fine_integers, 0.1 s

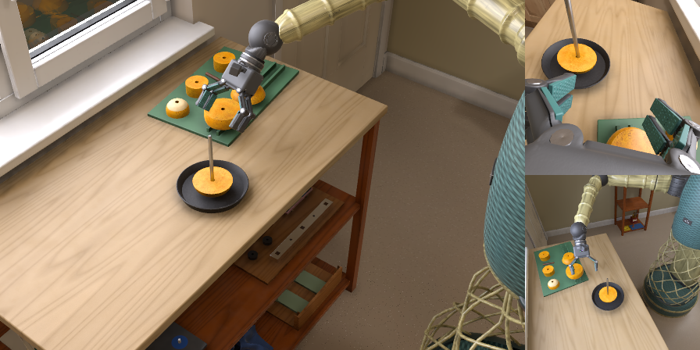R 860 -99 97, 28 67 -69, 92 -39 -1, 112. Camera 231 1165 1195, 28 -68 -67, -93 -38 0
85958,-9913,9686,-21257,-13997,-9031,11200

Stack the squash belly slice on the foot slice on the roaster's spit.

87540,-15198,9743,-21282,-13981,-9039,11200
